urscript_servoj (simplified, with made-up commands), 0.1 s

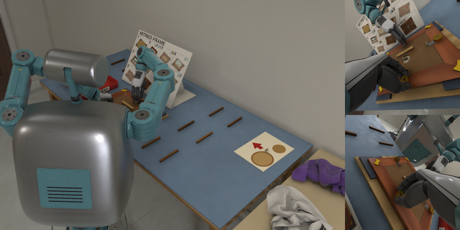R joints 112 18 -93 47 126 -113 -122, 583 -168 53, 0 1 -100, -92 39 0, 18, tips 16 30 124, 23 62 125, 6 63 125. L joints 129 15 -101 128 64 -75 97, 442 -27 52, 0 0 -100, -92 39 0, 18, tips 16 -29 125, 24 -61 125, 6 -63 125. Torso joints 125. Base. Camera -851 -381 973, 81 3 -58, 3 -100 0
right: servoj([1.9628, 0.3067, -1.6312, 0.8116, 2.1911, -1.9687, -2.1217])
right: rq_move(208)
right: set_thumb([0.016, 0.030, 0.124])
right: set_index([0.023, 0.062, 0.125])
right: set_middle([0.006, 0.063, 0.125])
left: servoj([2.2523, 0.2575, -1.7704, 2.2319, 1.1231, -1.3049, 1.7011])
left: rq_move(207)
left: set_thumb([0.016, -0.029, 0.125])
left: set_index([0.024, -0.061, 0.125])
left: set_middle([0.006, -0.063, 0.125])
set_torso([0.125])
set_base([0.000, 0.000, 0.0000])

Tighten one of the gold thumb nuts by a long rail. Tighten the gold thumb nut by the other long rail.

right: servoj([1.9508, 0.4688, -1.5933, 1.0161, 2.2441, -1.7224, -1.7245])
right: rq_move(247)
right: set_thumb([0.014, 0.041, 0.121])
right: set_index([0.023, 0.060, 0.124])
right: set_middle([0.006, 0.058, 0.123])
left: servoj([2.2257, 0.3964, -1.7906, 2.2160, 1.1642, -1.0066, 1.2059])
left: rq_move(247)
left: set_thumb([0.016, -0.036, 0.123])
left: set_index([0.023, -0.059, 0.124])
left: set_middle([0.006, -0.060, 0.124])
set_base([0.000, 0.000, -0.0002])
